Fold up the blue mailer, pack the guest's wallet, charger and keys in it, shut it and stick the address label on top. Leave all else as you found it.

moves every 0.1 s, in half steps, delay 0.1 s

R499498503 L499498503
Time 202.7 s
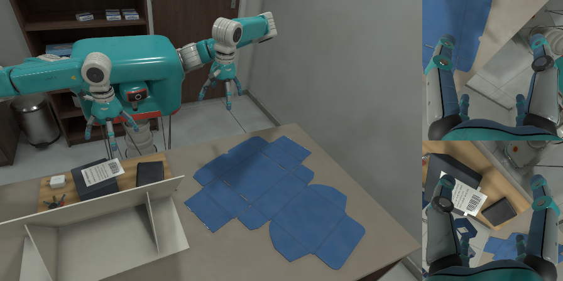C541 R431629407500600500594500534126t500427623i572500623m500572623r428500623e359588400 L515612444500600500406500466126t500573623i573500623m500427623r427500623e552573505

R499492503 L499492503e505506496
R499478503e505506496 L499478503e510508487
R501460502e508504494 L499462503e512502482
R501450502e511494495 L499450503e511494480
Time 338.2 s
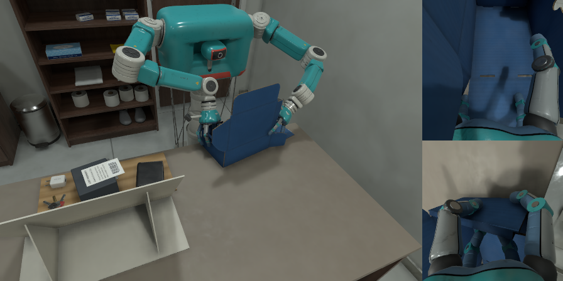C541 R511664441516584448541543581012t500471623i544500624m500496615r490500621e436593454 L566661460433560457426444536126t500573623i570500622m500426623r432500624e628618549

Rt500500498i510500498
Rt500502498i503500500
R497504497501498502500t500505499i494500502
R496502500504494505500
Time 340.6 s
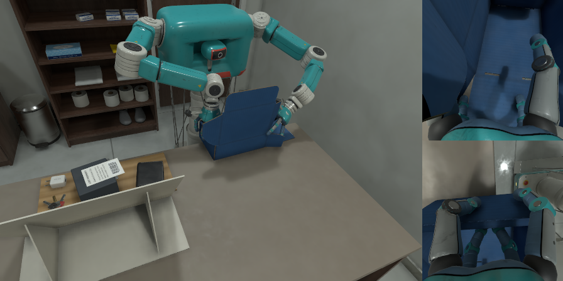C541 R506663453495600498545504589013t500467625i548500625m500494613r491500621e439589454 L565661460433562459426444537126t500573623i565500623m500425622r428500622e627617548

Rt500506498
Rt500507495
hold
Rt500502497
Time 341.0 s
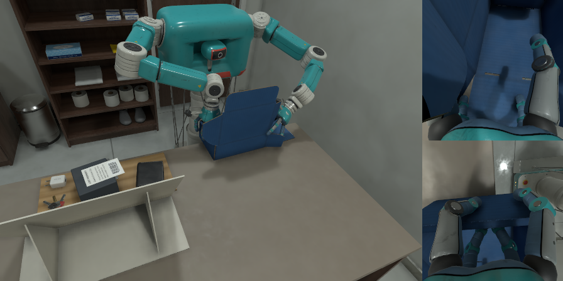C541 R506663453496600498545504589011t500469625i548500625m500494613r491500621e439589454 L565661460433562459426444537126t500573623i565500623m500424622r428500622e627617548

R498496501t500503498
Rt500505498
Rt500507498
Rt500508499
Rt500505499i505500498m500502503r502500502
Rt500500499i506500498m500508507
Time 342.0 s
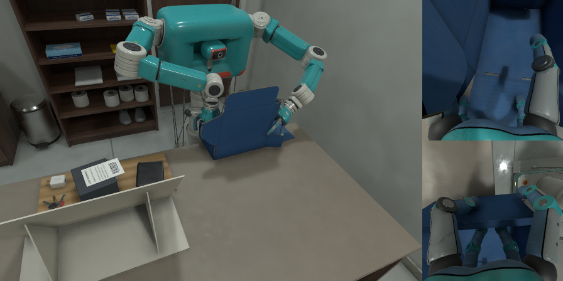C541 R506662453496600498545504589028t500464621i554500623m500505621r490500624e438589454 L565661460433561459426444537126t500573623i565500623m500424622r428500622e627617548

Rt500502502m500498500
Rt500504502m500498499
Rt500503501
hold
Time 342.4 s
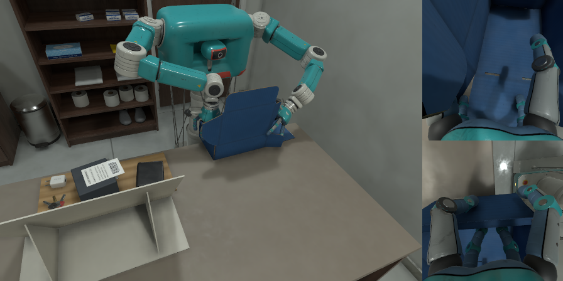C541 R506662453496600498545504589028t500464623i554500623m500506623r490500624e438589454 L565661460433562459426444537126t500573623i565500623m500424622r428500622e627617548

hold
R498500501503506503500
R497500503509512505500 L498518505
R497502503512518508500
R495502504515522509500 L498520505
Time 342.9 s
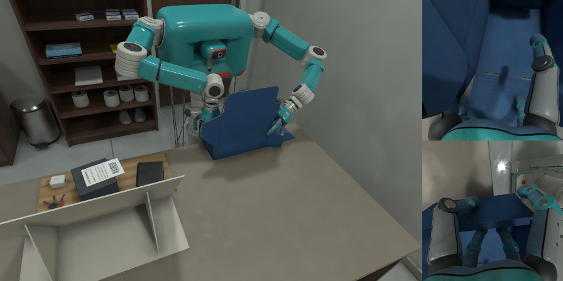C541 R505662453494600501549502587028t500465623i554500623m500506622r490500624e439589454 L565661460433562459426444537126t500573623i565500623m500424622r428500622e627617548

R493502505515526509500
R493500505513526510500 L498522505
R494500507511526510500
R497500508511526510500
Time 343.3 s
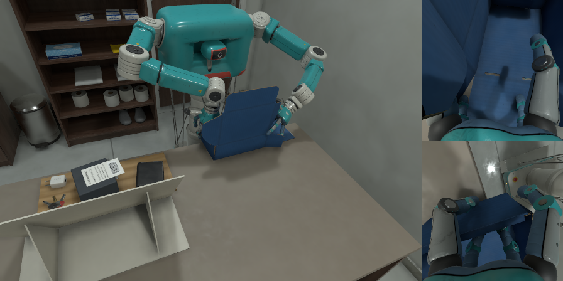C541 R504663455488598513564498577028t500465623i554500623m500506622r490500624e440591454 L565661460433562459426444537126t500573623i565500623m500424622r428500622e627617548

R497502508512526512500 Li496500501
R497504508513526514500e513506501 Li495500501
R498502505512520512500
R501500502508514508500 Li494500501
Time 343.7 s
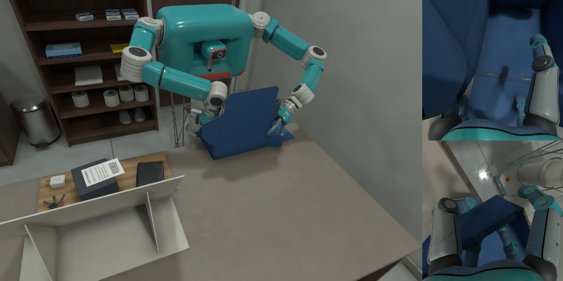C541 R503664457483596524578498563028t500465623i554500623m500506622r490500624e443593454 L565661460433562459426444537126t500573623i565500623m500424622r428500622e628617548

R500498500504508505500
hold
hold
hold
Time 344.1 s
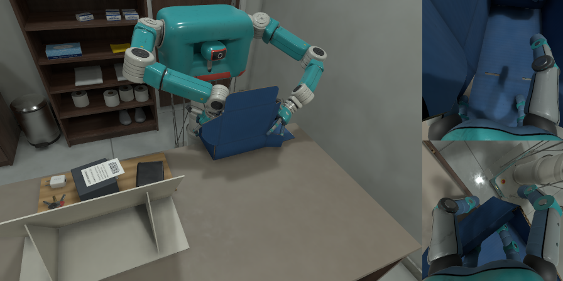C541 R503664457481594529582499557028t500465623i554500623m500506622r490500624e444594454 L565661460433562459426444537126t500573623i565500623m500424622r428500622e628617548

Ri484500500
Ri485500500
Ri486500500
Ri489500500
Ri489500500
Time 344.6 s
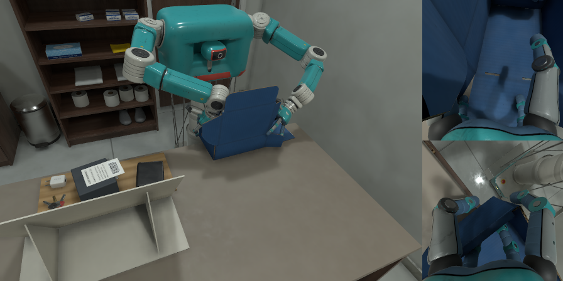C541 R503664457481594529582499557028t500465623i541500623m500506622r490500624e444594454 L565661460433562459426444537126t500573623i565500623m500424622r428500622e628617548

Ri489500500
Ri489500499
R502500499i489500499
Ri488500498
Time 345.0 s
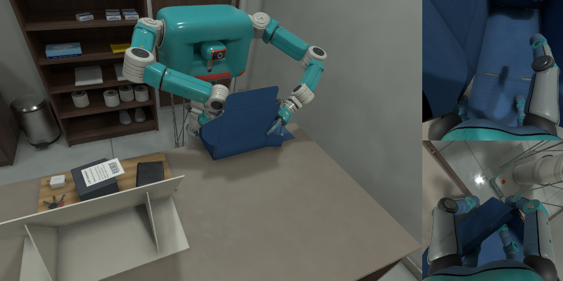C541 R503664458481594529582499557028t500465623i533500624m500506622r490500624e444594454 L565661460433562459426444537126t500573623i564500623m500425622r428500622e628617548

Ri487500497
Ri487500496
Ri486500496
Ri493500498m500493495r503500499
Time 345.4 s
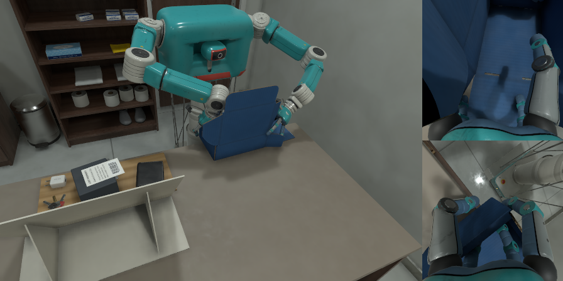C541 R503664458481594529582499557028t500465623i526500623m500506622r490500624e444594454 L565661460433562459426444537126t500573623i564500623m500425622r428500622e628617548

Ri495500499m500491494 L498522505
Ri497500499m500491494
Ri498500499m500493494r503500499
Ri498500499
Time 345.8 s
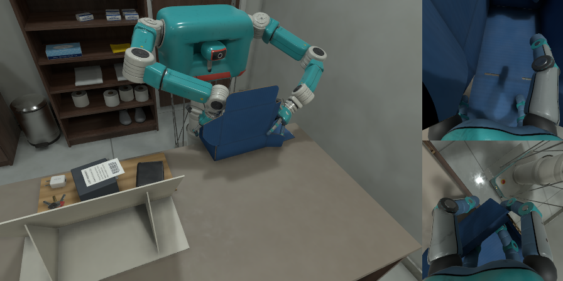C541 R503664458481594529582499558021t500465623i524500623m500500618r490500624e444594454 L566661460433561458426444537126t500573623i564500623m500425622r428500622e628617548

Ri499500499m500494494
Rm500492493
Rm500490491
Ri499500500m500489490
Rm500488489
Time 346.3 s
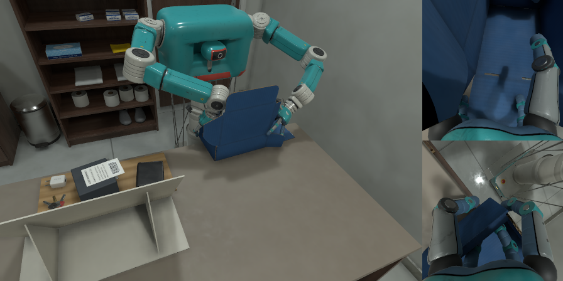C541 R503664458481594529582499557018t500465623i525500623m500496614r491500624e444594454 L566661460433561458426444536126t500573623i564500623m500425622r429500622e628617549

Rm500489489
Ri500500501m500489489
Ri501500500
R497498497500500500500m500490489
R495502498502498499500
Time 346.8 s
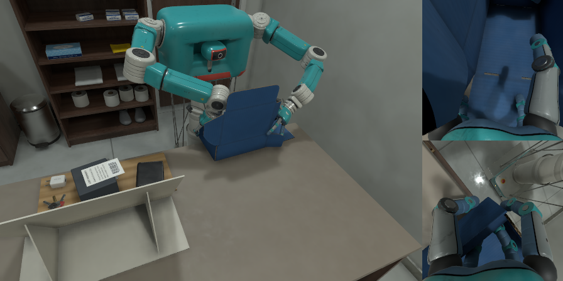C541 R503664458481594529582499557015t500465623i524500623m500494612r493500623e444594454 L565661460433561458426444536126t500573623i564500623m500424622r429500623e628617549

R493508499504496498500
R490512498506496499500
R488512498506496499500
R491508500504498500500m500492492
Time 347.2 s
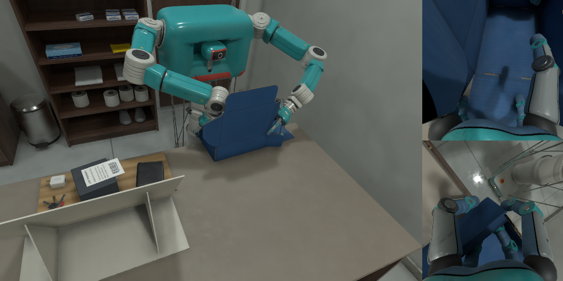C541 R503666458482593531581496559014t500465623i525500623m500492610r493500623e444595454 L565661460433561458426444536126t500573623i564500623m500424622r430500623e628617549

Rm500494495
Rm500496498
Rm500498501
Ri510500500m500499502
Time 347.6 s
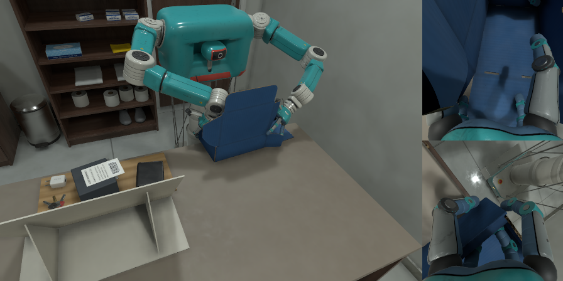C541 R503666458482593532580495560013t500465623i525500623m500491608r493500623e444596454 L565661460433561458426444536126t500573623i564500623m500424622r430500623e628617549

Ri513500501m500500503
Ri513500501m500501503
Ri514500501m500501502
Ri513500500m500501499
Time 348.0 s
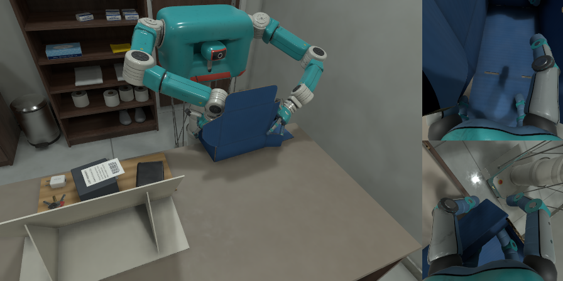C541 R502667458482593532580495560015t500465623i537500624m500494613r493500623e444596454 L565661460433561458426444536126t500573623i564500623m500424622r430500623e628617549

Ri510500499m500501498
Ri506500499m500501498
Rm500499497
Rm500497496
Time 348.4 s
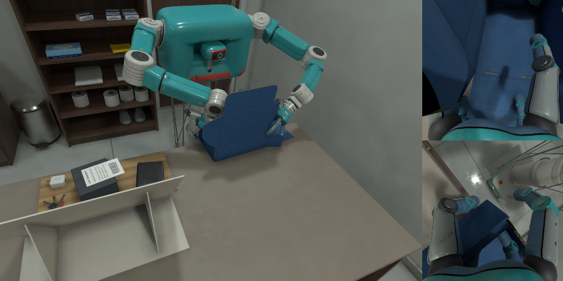C541 R502667458482593532580495560017t500465623i549500623m500495611r493500623e444596454 L565661460433561458426444536126t500573623i564500623m500424622r430500623e628617549

Rm500495495
Rm500493495
Rm500492496
Rm500493497
Rm500492497 Li495500501
R497500497504496498500m500493496 Li494500501
R497502497509490496500m500494495
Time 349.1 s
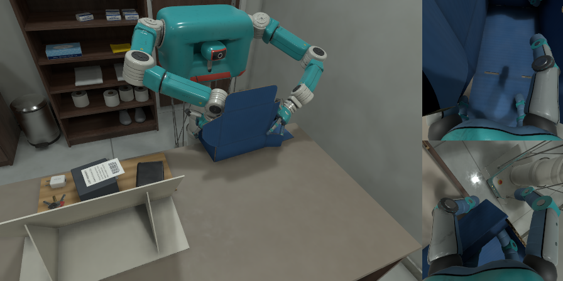C541 R502667458482593533580495560014t500465623i549500623m500493612r493500623e444596454 L565661460433561458426444537126t500573623i564500623m500424622r430500623e628617549

R496506495514486496500m500495494
R496508495514484496500m500498496
R496508495514484496500m500500497
R496508495514486496500m500500497
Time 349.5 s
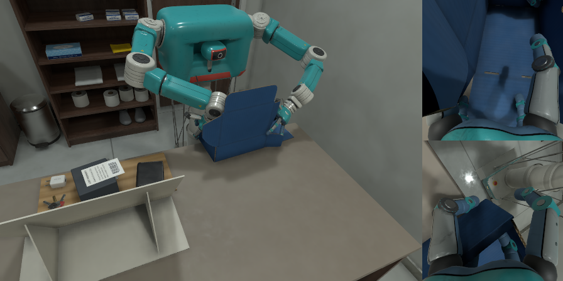C541 R502667458481590538574487566014t500465623i549500623m500493611r493500623e445599454 L565661460433561457426444537126t500573623i563500623m500424622r430500623e628617549

R497510497510492498500m500499497
R497514499m500497497
R497518499503500501500m500495498
R497520497505500502500m500495499
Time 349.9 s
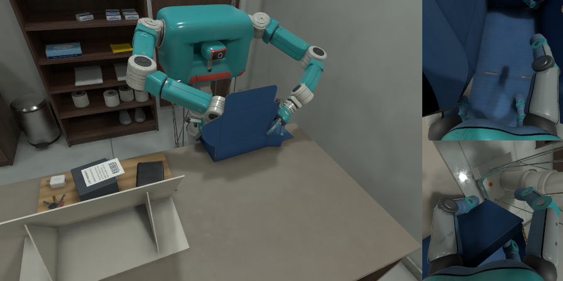C541 R502669458480589542569482570016t500465623i549500623m500494609r493500623e446601455 L565661460433561457426444537126t500573623i563500623m500424622r431500623e628617549

R495522498m500494499
R492522497507502501500m500496500
R492522497507504501500m500498501
R492524497m500500501e505512502
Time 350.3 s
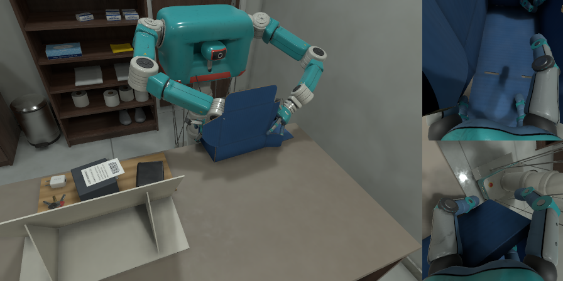C541 R503670458480588542568482571013t500465623i550500623m500491611r493500623e447602455 L565661460433561457426444537126t500573623i563500623m500424622r431500623e628617549

R492526497508502503500m500502500
Rm500505500
Rm500507501
Ri499500500m500504500
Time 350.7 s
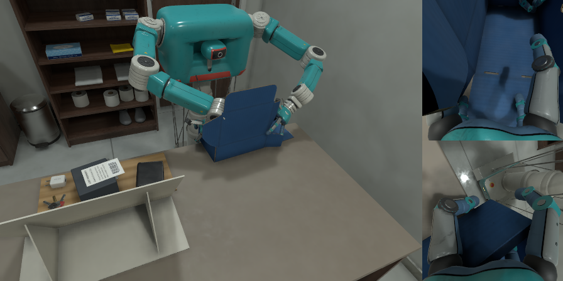C541 R503671458479589541569483571015t500465623i550500623m500493611r493500623e448601455 L565661460433561457426444537126t500573623i563500623m500424622r431500623e627617549

Ri498500500m500500499r500500501
R493520499511502500500i499500500m500499500
R492512497506502499500i501500500r499500500
R491502495501500497500t500498500i502500500m500501501r498500500
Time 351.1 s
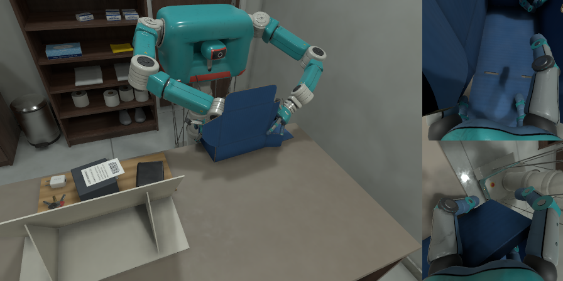C541 R503671458480589540568483571017t500465623i550500623m500496611r494500623e447601455 L565661460433561458426444537126t500573623i563500623m500424622r431500623e627617549

R492490492496500495500t500497500i504500500m500503501r496500500
R493478490492502492500t500495500i504500500m500505501r495500500
R495470489489502490500t500492500i508500500m500516505r487500500
R499470492486498488500t500485500i515500500m500539509r472500500
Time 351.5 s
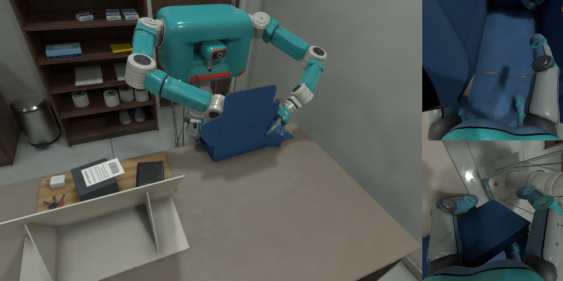C541 R502669457482592535567486573023t500462623i553500623m500498612r491500623e444599455 L565661460433561457425444537126t500573623i562500623m500424622r431500623e628617549

R501474493484492489500t500480500i518500500m500556508r459500500
R503480492484486487500t500487500i513500500m500542506r465500500
R504488489483480486500t500496500i504500500m500527501
R505494487481476486500t500502500i497500500m500515499
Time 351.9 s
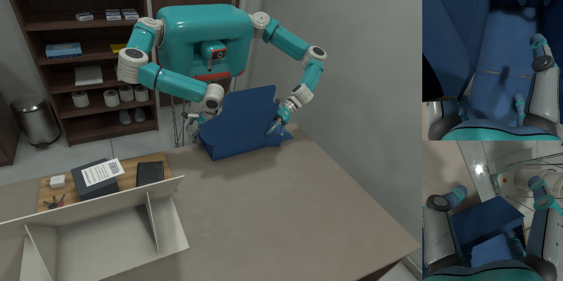C541 R502664454488597523562489578089t500443623i572500623m500545623r455500624e439594454 L565661460433561458425444537126t500573623i561500624m500424622r431500623e628617549

R505496482481476486500i494500500m500511499
R507498475484474487500i494500500
R506500469484472487500t500501500i494500500m500503500e489492500 L500522504501502502500
R509504466485474491500i494500500m500496501e500494500
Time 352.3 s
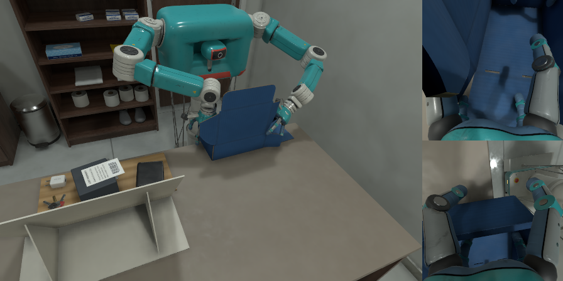C541 R503663450495600509546494589102t500445623i567500623m500560622r446500623e436592454 L565661460433561458426444537126t500573623i560500624m500424622r432500623e628617549

R510506467489482494500i494500500m500494501
R511508469494490496500i494500500
R510510467i494500500
R511508469
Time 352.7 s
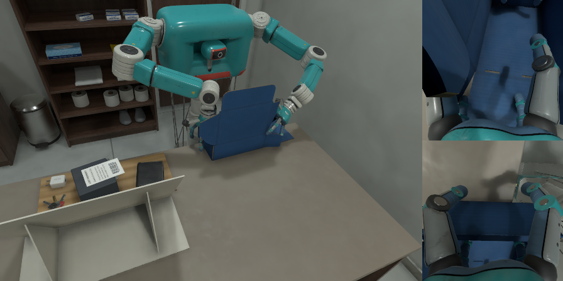C541 R505664443500600500532500595097t500445623i559500624m500556623r446500623e436592454 L565661460433561458426444537126t500573623i560500624m500424622r432500623e628617549

R509506475
R506504484
hold
hold
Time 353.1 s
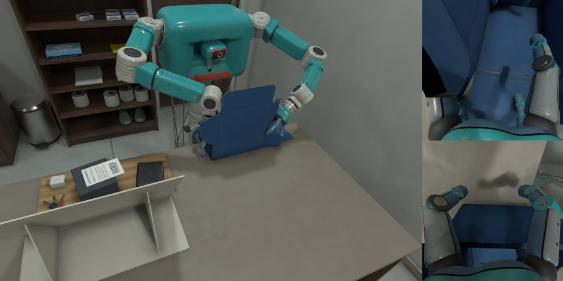C541 R507666438500600500532500595096t500445623i555500624m500555623r446500623e439594454 L565661460433561458426444537126t500573623i560500624m500424622r432500623e628617549

hold
R498510501500502500500
R497524503500506500500
R497530503500506500500
R499530503500504500500
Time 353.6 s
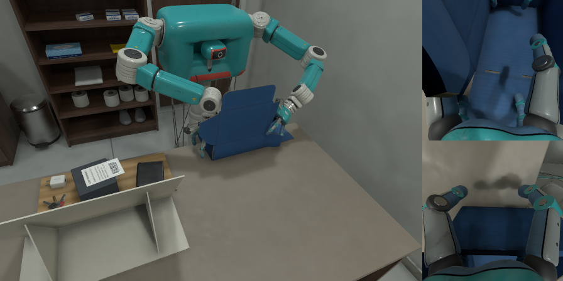C541 R506668438500600500534500594096t500445623i555500624m500555623r446500623e438595454 L565661460433561458426444537126t500573623i560500624m500424622r432500623e628617549

R500524500
R500522500
hold
Rm500499501r499500501
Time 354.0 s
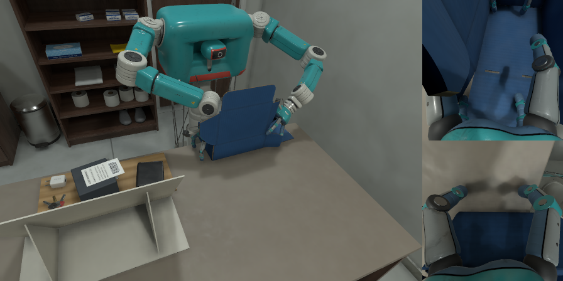C541 R506672438502600500535499594097t500445623i555500624m500556623r446500623e438597454 L565661460433561458426445537126t500573623i560500624m500424622r432500623e627617549

hold
Rm500498501
L502520504i498500500m500498499r494500498
R501522502i499500499r498500501 L509508507i499500500m500499500r498500499
L524494509502500499500i501500500m500501500r499500500
R501524502 L548478521504500494500i502500500m500499499r497500500
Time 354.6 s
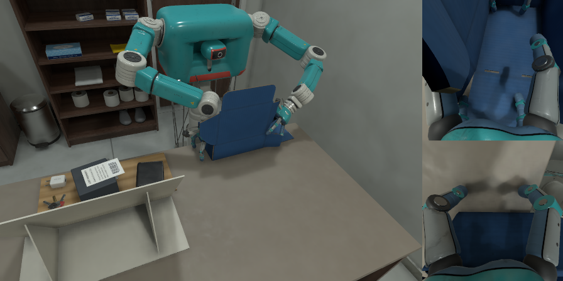C541 R506672438502600500535499594097t500445623i555500623m500556622r446500623e438597454 L566661460433561458426445538126t500573623i561500623m500425622r432500624e628617549

R501526502m500497502 L567460528507500486500m500499499
R499526503i500500501r497500501 L576456535510500478500i507500500r498500500
R499528503 L570460537512500473500i510500500m500501501r498500500
Ri501500501r496500501 L544464542515496463500m500502501
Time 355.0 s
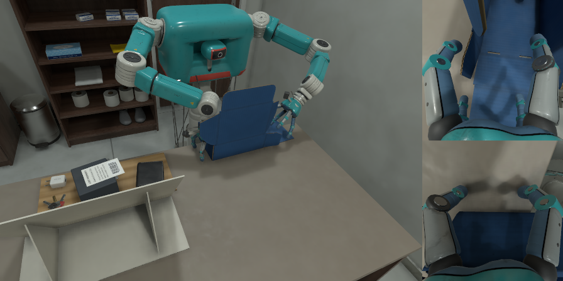C541 R506672438503600501535498594097t500445623i554500623m500556623r447500623e437597454 L578655467440570461420451535126t500573623i564500623m500425622r429500623e633609555

Rm500496502 L516464543516494456500
L502464540516494452500m500502501
Rr495500501 L498466540516492452500
L484470538517484460500
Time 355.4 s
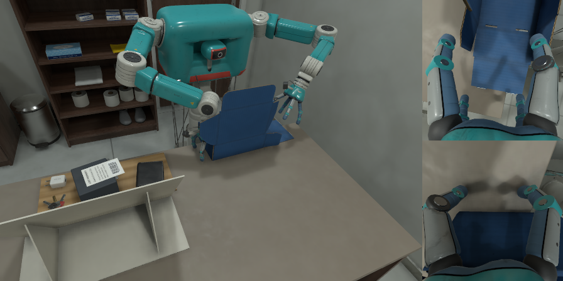C541 R506672438503600501535498594097t500445623i554500623m500556623r447500623e438597454 L584647476466588468407474527126t500573623i573500623m500426623r427500623e636593557

L469476533518474466500
Rr494500501 L451482528519464474500
Rm500495502 L440488524517458479500
Ri502500500 L443490518515460485500
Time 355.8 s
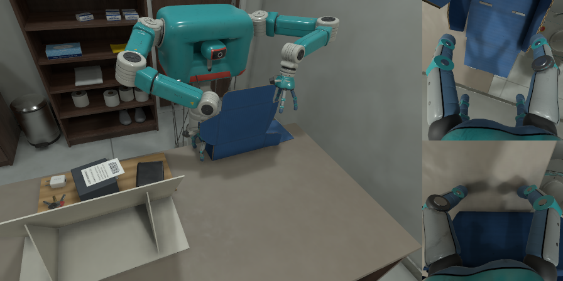C541 R506672438503600501535498594097t500445623i554500623m500556623r447500623e437597454 L579642484495597477400496508126t500573623i573500623m500427623r427500623e631583549

Rr493500500 L455492513510468489500e459480450
Rm500495501 L478496505507482495500
L494500501
Rr492500500
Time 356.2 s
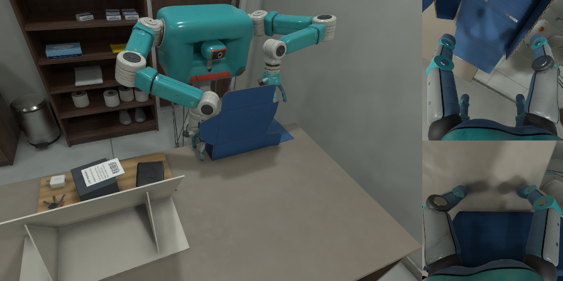C541 R506672438503600501535498594097t500445623i554500623m500556623r447500624e437598454 L569641488508599485401506485126t500573623i573500623m500427623r427500623e623579538

Rr492500500
hold
Rm500494502r491500500
Rm500494502
Ri503500499m500494501r491500499 L500500496
hold
Rr490500499
Ri501500500
Rm500493502
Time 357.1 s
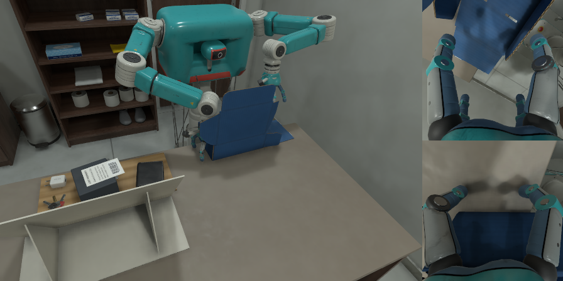C541 R506672438503600501536498593096t500445623i556500622m500555623r446500623e437598454 L569641488507599485401505485126t500573623i573500623m500427623r427500623e623579538

L495498489502498499500
Ri500500501r491500500 L483496477504494498500
Ri499500501r491500500 L469494463506490498500
L459490450507486495500
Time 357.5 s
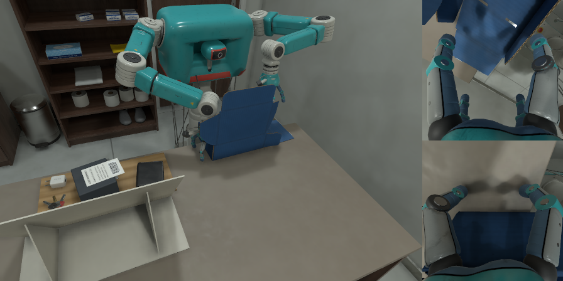C541 R506672438503600501535498593096t500445623i556500623m500555623r444500623e437598454 L567640485509599487402506482126t500573623i573500623m500427623r427500623e621579535

Rr493500500 L470490450507488495500
R498528501r494500500 L498494460
Ri498500501m500493502 L525498467502500499500
Rr495500500 L539500474502506499500
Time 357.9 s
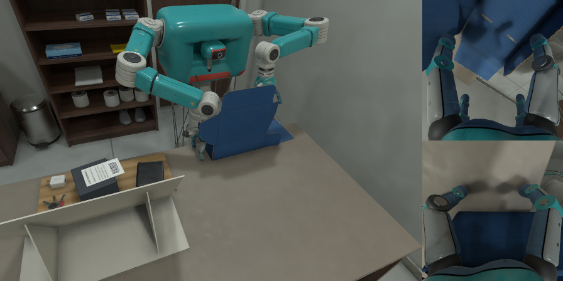C541 R506672438503600501535498594096t500446623i556500623m500555623r443500623e438598454 L563639476512599492403509476126t500573623i572500623m500427623r427500623e612579527

Ri497500500r496500500 L543502473500510500500
L546504469500514500500
Rr497500500 L542504467500518500500i501500499
L538506466500518500500
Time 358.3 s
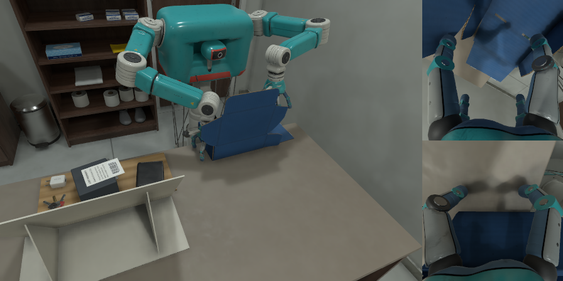C541 R506672438503600501535498593096t500446623i555500623m500555623r443500623e438598454 L572639470511599491402510485126t500573623i571500624m500427623r427500623e614580528

Ri497500501r498500501 L535508465500520500500i502500499
Rr499500501 L531512467500522500500i503500499
L525514467500520500500
Rr500500501 L521512469500518500500i503500499
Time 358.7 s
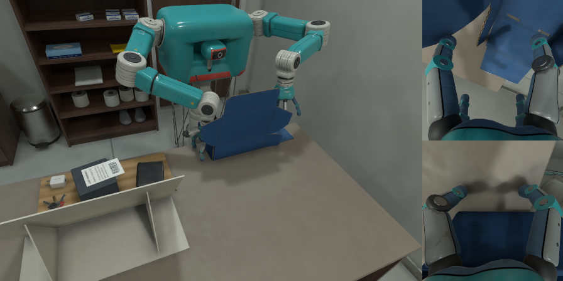C541 R506672438503600501535498593096t500445623i555500623m500555623r443500623e437598454 L579641464510599490400510500126t500573623i572500623m500427623r427500623e614582529

L518510477500516500500
Rr501500501 L512506486i503500499
Ri496500500
Rr502500501 L500500496
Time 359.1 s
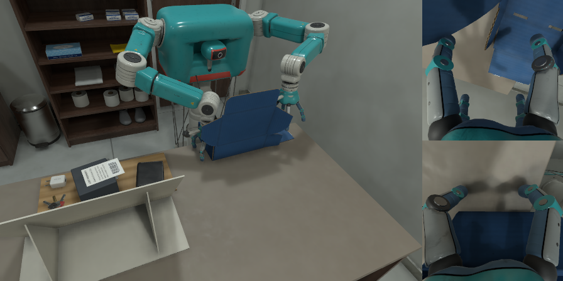C541 R507672438503600501535498593096t500445623i555500623m500555623r443500623e438598454 L582643460509599489401510509126t500573623i573500623m500427623r427500623e614584528

Li502500499
Rr503500501
hold
Rr504500501
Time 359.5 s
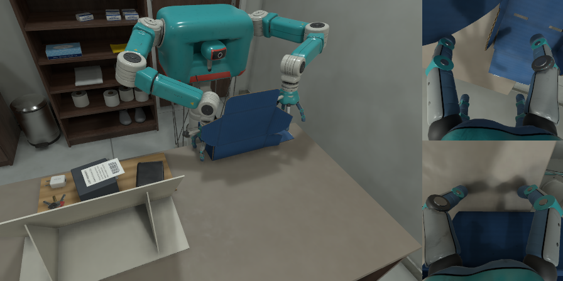C541 R507672438503600501535498594096t500445623i554500623m500555623r443500623e437598454 L582643460509599489401510509126t500573623i573500623m500427623r427500623e614584528

hold
L507500501500504500500
Rm500492502r505500501 L520504511499508498500
L533512521497514497500
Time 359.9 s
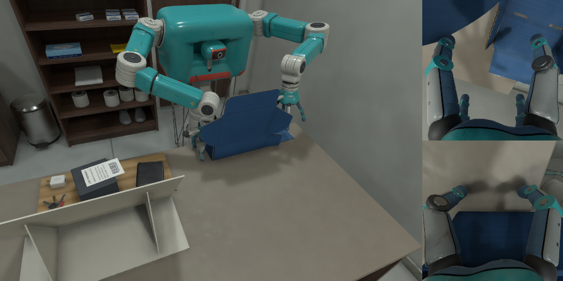C541 R507672438503600501535498594096t500445623i554500623m500555623r443500623e437598454 L583643461509599488401510510126t500573623i573500623m500427623r427500623e614584528

Ri498500501r506500501 L544524527495520498500
L548536525494522496500i500500499
Rr507500501 L548550521493520494500i499500501
L537562515494518496500
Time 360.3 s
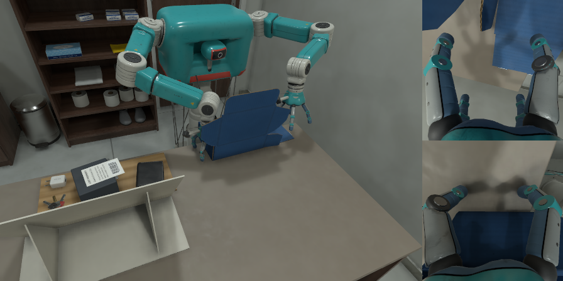C541 R507672438503600501535498594096t500445623i554500623m500555623r443500623e438598454 L592649466510598483404514524126t500573623i574500622m500427623r427500623e622586536

Rr508500501 L521568508494516496500i499500501
L497558497495512498500
L468534486
Rr509500501 L452514490500502500500
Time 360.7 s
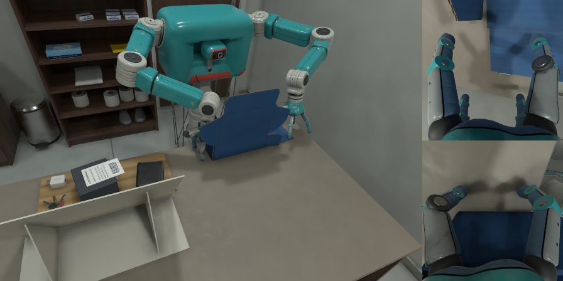C541 R507672438502600501535498594096t500445623i554500623m500555623r443500623e438598454 L594662467510597478407517533126t500573623i573500623m500427623r427500623e626593539

Ri498500500 L449502509e487496484
Rr510500501 L453500531e496490495
L453500547500500500500
L448500542
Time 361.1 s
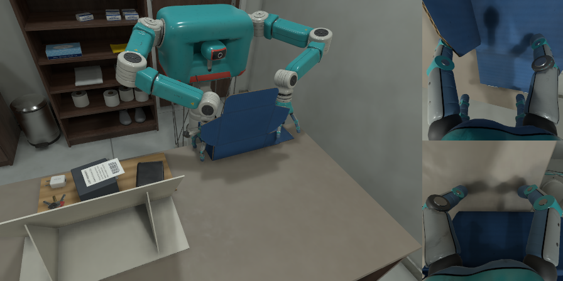C541 R507672438503600502535498594096t500445623i554500623m500555623r443500623e438598454 L584663471510597477407518533126t500573623i573500623m500427623r427500623e623593536

Rr511500501 L438500523
Rm500492501 L430500495i499500500
Rr511500501 L430500474
Ri499500500 L432498459
